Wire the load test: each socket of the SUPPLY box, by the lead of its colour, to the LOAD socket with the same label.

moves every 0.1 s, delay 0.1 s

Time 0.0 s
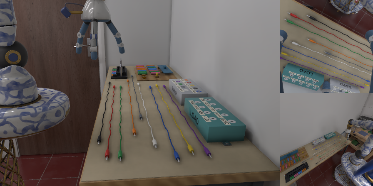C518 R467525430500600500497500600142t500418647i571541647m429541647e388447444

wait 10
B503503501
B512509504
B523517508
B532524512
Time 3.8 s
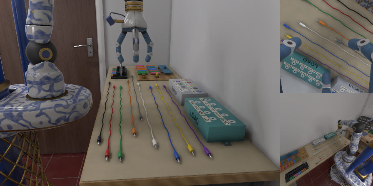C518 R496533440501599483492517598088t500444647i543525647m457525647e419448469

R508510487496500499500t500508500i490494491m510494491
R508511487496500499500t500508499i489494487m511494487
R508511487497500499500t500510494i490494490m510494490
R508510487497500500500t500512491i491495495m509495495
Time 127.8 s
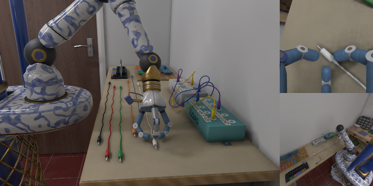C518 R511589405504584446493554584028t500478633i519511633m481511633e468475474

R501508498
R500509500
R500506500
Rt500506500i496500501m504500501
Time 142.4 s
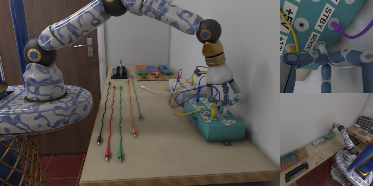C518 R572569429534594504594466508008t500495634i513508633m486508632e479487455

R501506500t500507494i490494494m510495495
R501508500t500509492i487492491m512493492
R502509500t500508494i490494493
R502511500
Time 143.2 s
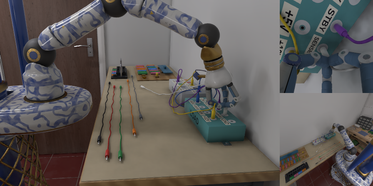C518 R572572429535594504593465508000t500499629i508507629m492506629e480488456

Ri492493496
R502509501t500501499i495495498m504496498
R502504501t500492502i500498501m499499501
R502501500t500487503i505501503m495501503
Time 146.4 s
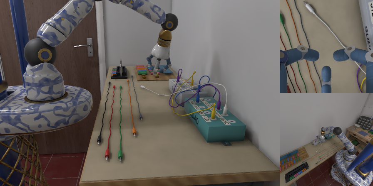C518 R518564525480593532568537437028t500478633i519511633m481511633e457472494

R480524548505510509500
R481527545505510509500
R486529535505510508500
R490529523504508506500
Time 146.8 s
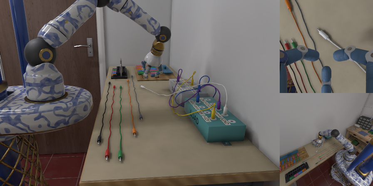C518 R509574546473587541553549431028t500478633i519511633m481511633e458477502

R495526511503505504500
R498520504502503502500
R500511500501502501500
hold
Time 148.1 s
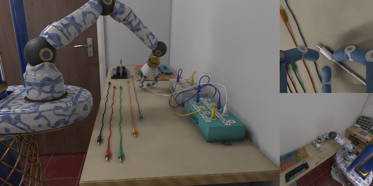C518 R504588555471584546545554429028t500478633i519511633m481511633e461485507

R498507503
R499508502
R499508500
R500505500
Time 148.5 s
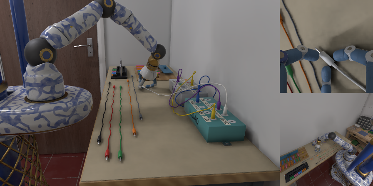C518 R503591556470584546545555430027t500478633i519510632m481510632e462488509

R500504500
Rt500505500i496499501m504499501
hold
Rt500505500i496500501
R499503501501500500500t500504500i495500501m505499501
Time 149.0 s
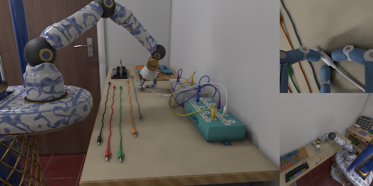C518 R503592556471584546546554429021t500481633i517508632m483508632e462488509

Rt500504500i495499500m505499500
R499503500t500504500i495499500m505499500
Rt500499500i495499500m505499500
Rt500499500i495498500m501501500
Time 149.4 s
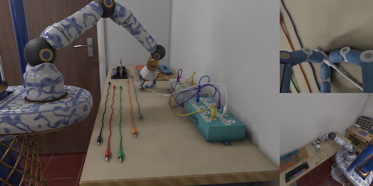C518 R503592556471584546546554430012t500486633i513506633m487506633e462488509

Rt500501499i498500498m503500498
Rt500504498i496499497m505499497
Ri496499497m506499497
Rt500504498i494499496m506499496
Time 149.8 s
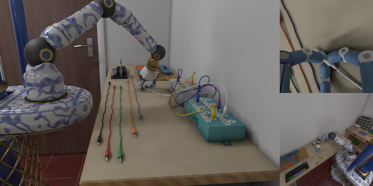C518 R503592556471584546546555430011t500486632i512505632m488505632e462488508

Ri493498496m507498496
Ri493498495m508498495
Rt500502500i492498495
R500501501
R500497501
R500493500
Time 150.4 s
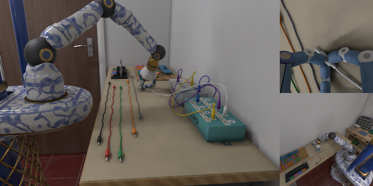C518 R503592556471584546546555430008t500489630i512505632m488505632e462488508

R500489499t500500501
R500483500499499499500i492498494m509498495
R500476500498497496500
R502466498496494492500
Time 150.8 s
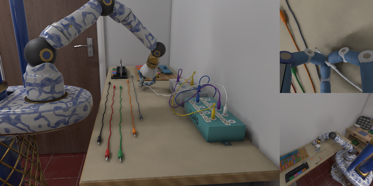C518 R503587556471584546546554430008t500489630i511505632m488505632e460485508

R507454492494490488500i491498494
R513449484492487485500
R521452476490486483500
R527458470490485482500
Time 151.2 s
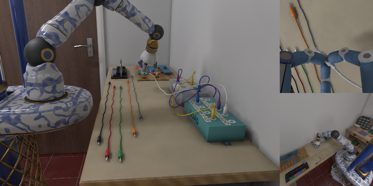C518 R506570553481591536564539434008t500489630i511505632m488505632e451474505

R530464466490485481500m509498494e487486494
R532471462489485481500
R534476461489484480500t500499501
R537483459489483479500
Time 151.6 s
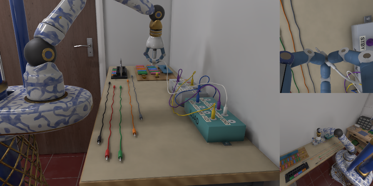C518 R519554538501598520584510446008t500489630i511505632m488505632e445468502

R538490457489483479500
R538498456488483479500
R537506456488483478500
R536514458489483478500
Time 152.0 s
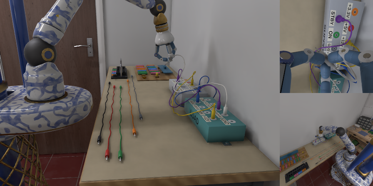C518 R536549520528596509592476470009t500488631i511505632m488505632e444464497

R534523459489483479500t500500501
R528531466490486481500i490499493
R517535478493489486500
R508533489495493490500
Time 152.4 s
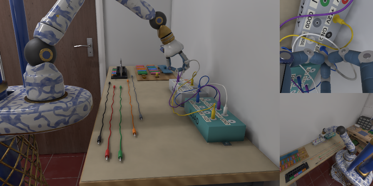C518 R552558504553584505585447497009t500488631i511505632m488505632e448464492

R503527495497496494500
R500518498498498497500
hold
R499502500
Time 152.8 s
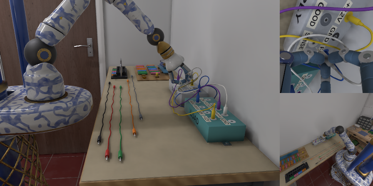C518 R554569501561579505579439506009t500488631i511506632m488505632e454467490

hold
hold
R502503500m510498493
R503507500
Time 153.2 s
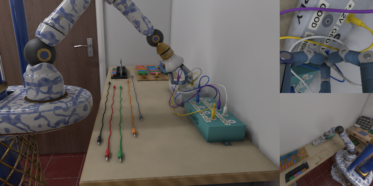C518 R554569501561579505578438506009t500488631i511506632m488505632e454467490

R502507500
R500504501
R499503501
R500503500t500500501
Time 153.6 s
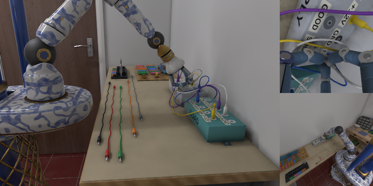C518 R555572501561579505579438506009t500488631i511506632m488505632e456469491

R500502499
hold
R500500500
hold
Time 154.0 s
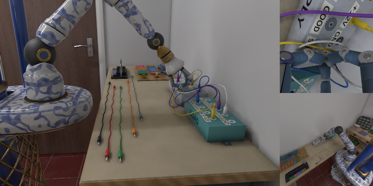C518 R555573501561579505578438506009t500488631i511506632m488505632e456469490

R500500500500500501500
R499500500500500506500
R498499500500500511500m510498493
R497498500499500513500
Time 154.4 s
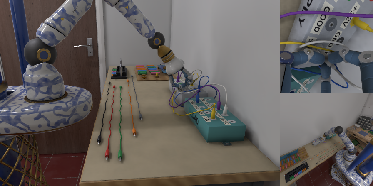C518 R554573501559581505581441506009t500488632i511506632m488505632e456469491

R497498500499500514500t500503497i493497496m507497496
R497498500499500514500
R497499500499500513500t500502498
R498499500500500508500i493498496
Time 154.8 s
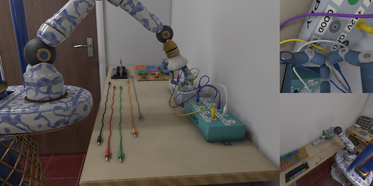C518 R553572501541591504591459507007t500490630i511505632m488504632e459472491

hold
hold
hold
R502500500t500501500i492498496m509498496
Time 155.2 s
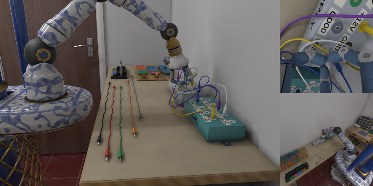C518 R552572501535594504593465507007t500490630i512504632m488504632e460473491

R503500500500500501500t500504498i488495492m513496492
R502501500t500508495i483493487m517493487
R501503500m518493487
R500504500m518493486
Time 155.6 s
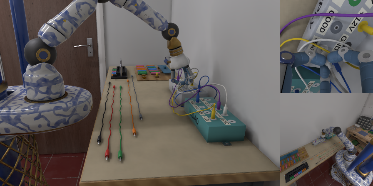C518 R553572501534594503594466507007t500491629i511504632m488504632e461474491

R500505500t500508495i482492486m518492486
R500506500
R500505500
R500504500
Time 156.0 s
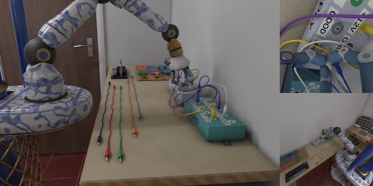C518 R553574501534594503594466507006t500491629i511505632m488504632e462474491

hold
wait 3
R500501500
R500500500t500506497i485493489m516493488
R500497500t500499501i493498495m508498495
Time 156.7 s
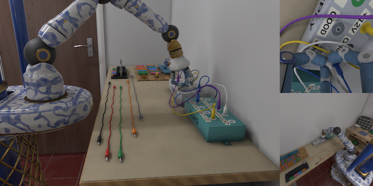C518 R553574501534594503594466507006t500492629i511505632m488505633e462475491

R500493500t500494503i501502499m500503499
R501489500t500492503i503504500m498504500
R501487500t500500502i499502500m501502500
R500491500t500504501i500501501m500501500
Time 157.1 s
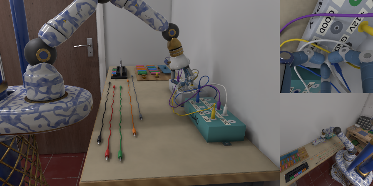C518 R553572501534594503594466507011t500486632i512506632m488506632e461474491

R500495500
Rt500505500i501500500
Rt500505500
Rt500505500
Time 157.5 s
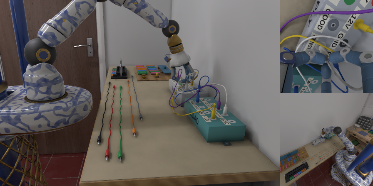C518 R553569501534594504594466507009t500491633i512507633m488507632e461473491

Rt500501499i497498499m503498499
R500499499t500503497i492496496m507496496
R500500499t500505500i496498500m504498500
R500503500t500504500i497498501m503498501
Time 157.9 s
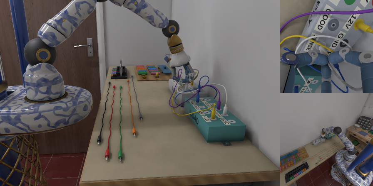C518 R553569501534594503594466507002t500495632i510505631m490506631e461473491

R500506500t500500501i497498501
R501509500t500498500i496498500m504497500
R501511500i496498500
R500512500t500503499i498499499m502499499
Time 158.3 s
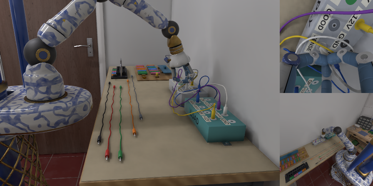C518 R553570501534594504594465507000t500496633i508504632m492505632e461473491

R500513500t500507496i493497495m506497496
R500514500t500510494i490495493m510494493
R501516500t500509494i489493493m510493493
hold
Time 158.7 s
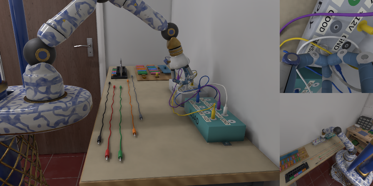C518 R553572501535594504593465507000t500497631i507505631m493506630e462474491

Rt500507496
R502511500t500503498i493495496m506494497
R502506500t500494500i500499500m499498500
R502502500t500488502i505502502m495501503
